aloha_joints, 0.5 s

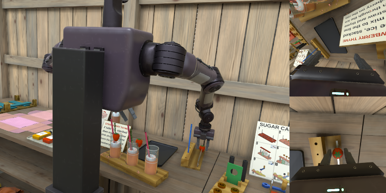R joints 78 19 -125 42 -44 15 -62, 646 -251 48, 17 2 -99, 15 -99 0, 41. L joints 58 65 -77 111 -48 -1 102, 467 151 186, 21 -53 -82, 47 79 -39, 110. Torso joints 871. Base. Camera -614 -506 570, 87 46 -19, 48 -88 7
[1.008, 1.135, -1.340, 1.933, -0.840, -0.016, 1.775, 1.00, 1.363, 0.330, -2.189, 0.738, -0.769, 0.255, -1.087, 0.37, 0.871, 0.000, 0.000, 0.000]

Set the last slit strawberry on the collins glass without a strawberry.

[1.008, 1.135, -1.340, 1.932, -0.839, -0.015, 1.775, 1.00, 1.356, 0.324, -2.190, 0.727, -0.765, 0.257, -1.088, 0.34, 0.871, 0.000, 0.000, 0.000]
